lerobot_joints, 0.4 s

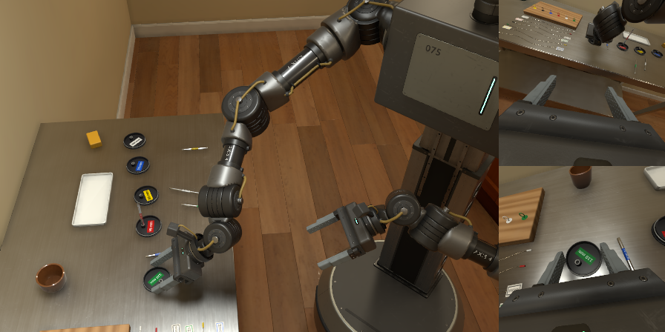R joints 65 23 -88 53 -33 -59 -47, 755 -357 901, 61 -51 -60, -64 -77 0, 67. L joints 34 16 -70 115 0 -62 -136, 498 -76 1000, 67 -56 -49, -64 -77 0, 92. Torso joints 843. Camera 1123 257 1961, -53 -46 -71, -65 76 -1
{"right_j1.pos": 64.5, "right_j2.pos": 22.7, "right_j3.pos": -87.7, "right_j4.pos": 53.4, "right_j5.pos": -32.7, "right_j6.pos": -59.5, "right_j7.pos": -46.6, "right_grip.pos": 61, "left_j1.pos": 34.3, "left_j2.pos": 15.7, "left_j3.pos": -70.1, "left_j4.pos": 114.7, "left_j5.pos": 0.4, "left_j6.pos": -61.7, "left_j7.pos": -136.2, "left_grip.pos": 84, "t1.pos": 842.8}

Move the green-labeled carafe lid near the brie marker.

{"right_j1.pos": 65.3, "right_j2.pos": 24.9, "right_j3.pos": -87.9, "right_j4.pos": 58.1, "right_j5.pos": -33.8, "right_j6.pos": -59.8, "right_j7.pos": -46.7, "right_grip.pos": 53, "left_j1.pos": 34.4, "left_j2.pos": 15.6, "left_j3.pos": -70.2, "left_j4.pos": 114.8, "left_j5.pos": 0.6, "left_j6.pos": -61.8, "left_j7.pos": -136.3, "left_grip.pos": 84, "t1.pos": 842.9}
